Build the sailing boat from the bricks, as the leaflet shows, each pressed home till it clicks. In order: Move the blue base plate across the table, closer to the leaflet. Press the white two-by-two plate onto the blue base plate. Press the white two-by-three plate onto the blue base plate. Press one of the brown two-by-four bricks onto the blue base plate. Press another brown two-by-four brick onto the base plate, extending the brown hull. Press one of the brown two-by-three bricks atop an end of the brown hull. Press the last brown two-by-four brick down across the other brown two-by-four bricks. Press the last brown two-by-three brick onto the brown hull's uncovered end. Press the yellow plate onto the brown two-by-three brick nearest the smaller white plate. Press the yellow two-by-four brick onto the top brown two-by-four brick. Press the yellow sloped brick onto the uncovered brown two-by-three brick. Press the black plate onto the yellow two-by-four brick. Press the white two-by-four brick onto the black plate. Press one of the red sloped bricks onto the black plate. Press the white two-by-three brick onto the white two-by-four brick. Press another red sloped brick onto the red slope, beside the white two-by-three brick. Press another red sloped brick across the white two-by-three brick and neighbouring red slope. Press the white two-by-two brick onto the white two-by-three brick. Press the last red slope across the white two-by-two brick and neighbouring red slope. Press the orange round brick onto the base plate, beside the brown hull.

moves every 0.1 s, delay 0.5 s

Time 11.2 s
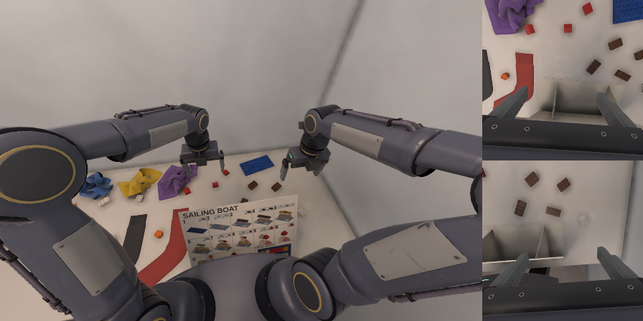C550 R551625335500600500599500516110e574537266 L468629344500600500599500516110e439540278 E490550

R491519524500513500500 L476506507500504500500
R490524530500517500500 L469507508500505500500
R488528534501518500500 L464509509500505500500
R487531536501518500500 L463511509501505500500
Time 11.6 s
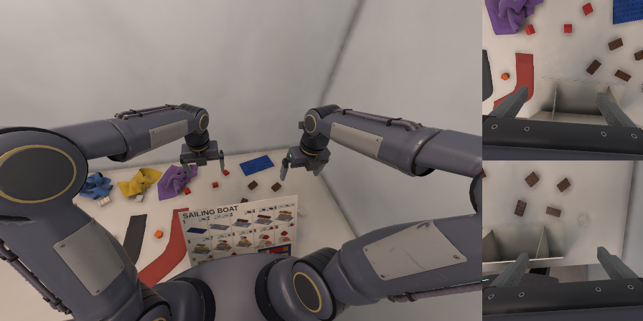C550 R550626337500600500599500514110e573537269 L467630344500600500599500516110e438540279 E490550

R486532538501518500500 L467513508501505500500
R487532539501518500500 L473514507500504500500
R487533539501518500500 L482514505500503500500
R487533539500519500500 L491513502
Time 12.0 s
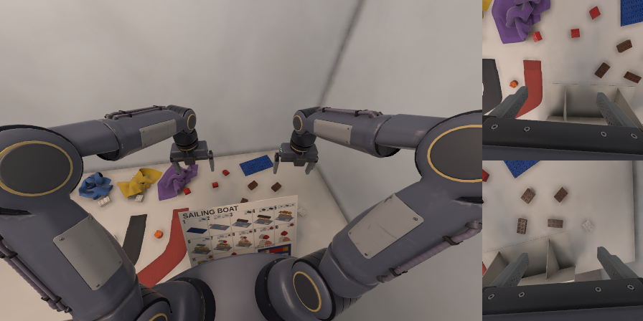C550 R546636350500600499600500491110e567538285 L455633348500600499600500509110e434542280 E490550

R487532538501518500500 L497507499
R487532538501518500500
R486532538501518500500
R487533539501518500500
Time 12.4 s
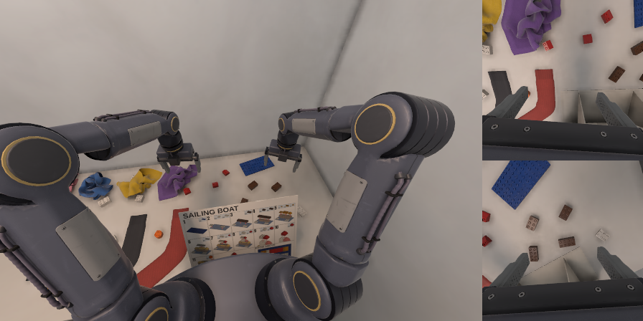C550 R540651367500600500593500464110e557546305 L443639351500600500600500503110e430544283 E490550

R487533538501518500500
R487533538501518500500
R487534537501518500500
R488535536501518500500
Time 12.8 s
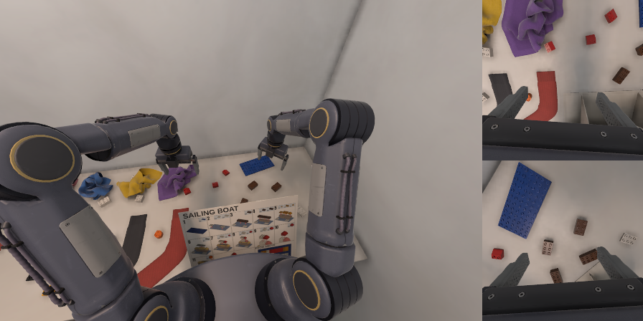C550 R535666384500600499580499439110e547560322 L442641351500600500600500502110e430544284 E490550

R490534531501517500500
R492531525501515501500
R495523515501510501500
R497517507501506500500
